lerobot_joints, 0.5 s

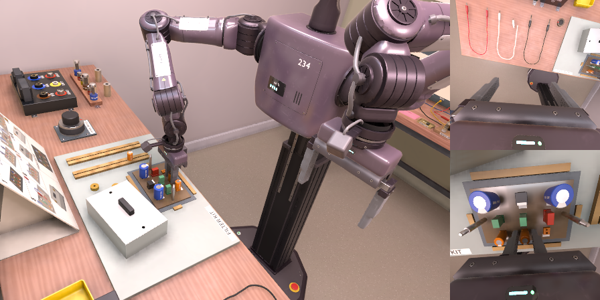R joints 84 50 -114 115 -66 -15 159, 369 -195 40, 0 0 -100, -10 -100 0, 27. L joints -11 141 23 102 -81 50 123, 432 341 429, 0 0 -100, 0 -100 0, 110. Torso joints 789. Base. Camera 870 486 789, -59 -55 -59, -74 65 14
{"right_j1.pos": 84.4, "right_j2.pos": 49.5, "right_j3.pos": -113.8, "right_j4.pos": 115.4, "right_j5.pos": -65.6, "right_j6.pos": -15.0, "right_j7.pos": 159.1, "right_grip.pos": 25, "left_j1.pos": -11.2, "left_j2.pos": 141.4, "left_j3.pos": 23.4, "left_j4.pos": 102.2, "left_j5.pos": -81.0, "left_j6.pos": 49.7, "left_j7.pos": 122.8, "left_grip.pos": 100, "t1.pos": 789.1, "forward.pos": 0.0, "left.pos": 0.0, "turn_left.pos": 0.0}

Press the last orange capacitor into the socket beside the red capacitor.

{"right_j1.pos": 93.4, "right_j2.pos": 55.2, "right_j3.pos": -110.6, "right_j4.pos": 121.7, "right_j5.pos": -73.6, "right_j6.pos": -7.6, "right_j7.pos": 161.2, "right_grip.pos": 32, "left_j1.pos": -11.2, "left_j2.pos": 141.4, "left_j3.pos": 23.4, "left_j4.pos": 102.2, "left_j5.pos": -81.0, "left_j6.pos": 49.7, "left_j7.pos": 122.8, "left_grip.pos": 100, "t1.pos": 788.6, "forward.pos": -0.1, "left.pos": -0.1, "turn_left.pos": 0.0}
